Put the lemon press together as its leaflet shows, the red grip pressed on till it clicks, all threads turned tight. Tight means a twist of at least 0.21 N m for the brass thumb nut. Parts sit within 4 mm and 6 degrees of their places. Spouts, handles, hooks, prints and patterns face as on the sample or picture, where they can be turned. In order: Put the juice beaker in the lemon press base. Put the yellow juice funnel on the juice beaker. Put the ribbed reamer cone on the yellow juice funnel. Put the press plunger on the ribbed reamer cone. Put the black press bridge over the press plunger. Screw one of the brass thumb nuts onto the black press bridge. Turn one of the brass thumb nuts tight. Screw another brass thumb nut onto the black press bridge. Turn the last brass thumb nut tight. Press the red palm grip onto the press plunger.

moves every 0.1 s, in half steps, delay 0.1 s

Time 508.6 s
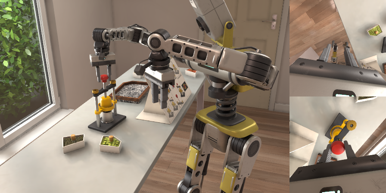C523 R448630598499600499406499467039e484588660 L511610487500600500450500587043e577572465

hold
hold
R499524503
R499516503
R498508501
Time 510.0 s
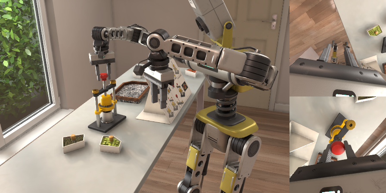C523 R448628599500600500406500467039e484588659 L510611487500600500450500587043e577572465

R500510500
R500508500500500500515
R500506500
hold
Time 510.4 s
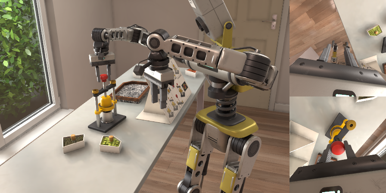C523 R448630599500600500406500467039e484589660 L510611487500600500450500587043e577572465

hold
R500500500
hold
hold
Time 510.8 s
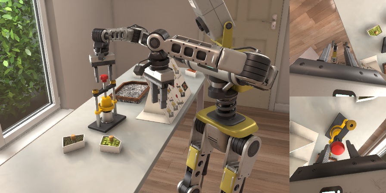C523 R448630599500600500406500467054e484589660 L510611487500600500450500587043e577572465

hold
R500472500
R506446501e501478494
R527432504
R551434510
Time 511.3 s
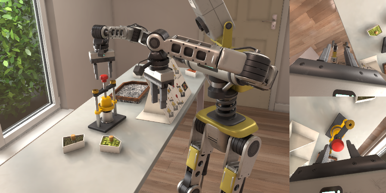C523 R449623599500600500406500467054e485585659 L510611487500600500450500587043e577572465

R574448514
R587464517
R595474517
R594478516
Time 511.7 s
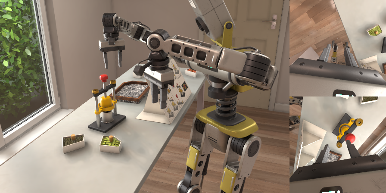C523 R465612602500600500406499467054e489587665 L510611487500600500450500587043e577572465

R576484515
R555488512e514498515
R529494505e511492510
R510498501
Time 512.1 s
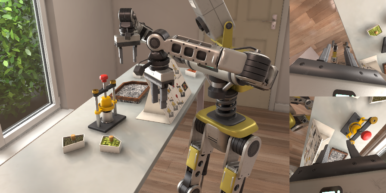C523 R480609605499600500406499467054e492587668 L510611487500600500450500587043e577572465

hold
hold
hold
hold
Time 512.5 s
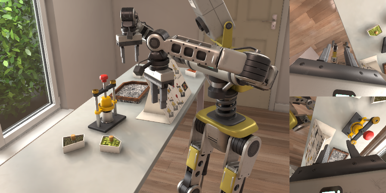C523 R480609605500600500406500467054e492587668 L510611487500600500450500587043e577572465

hold
hold
hold
hold
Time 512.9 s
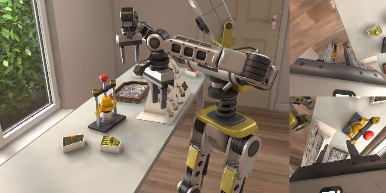C523 R480609605500600500406500467054e492587668 L510611487500600500450500587043e577572465

hold
hold
hold
hold
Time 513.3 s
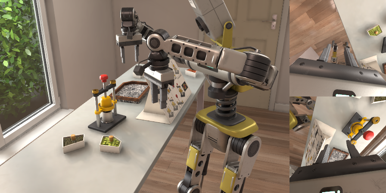C523 R480609605500600500406500467054e492587668 L510611487500600500450500587043e577572465

done
